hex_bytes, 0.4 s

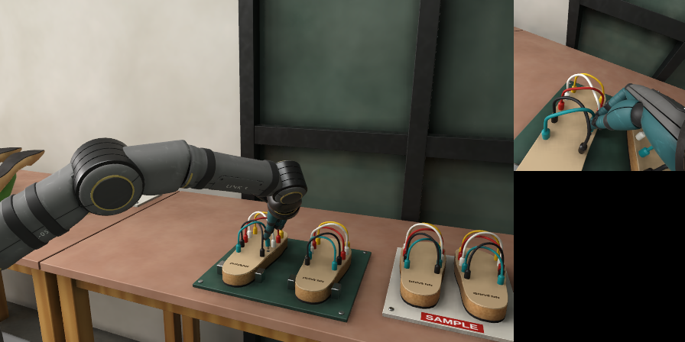R 23 374 864, -40 89 23, 51 1 86, 0, tips 13 36 105, 14 45 106, 5 38 53. Base. Camera 454, 0 26 97, 100 1 0

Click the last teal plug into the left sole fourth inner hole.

7C67FD85B800800800FFF800800800800800800800800800800800800
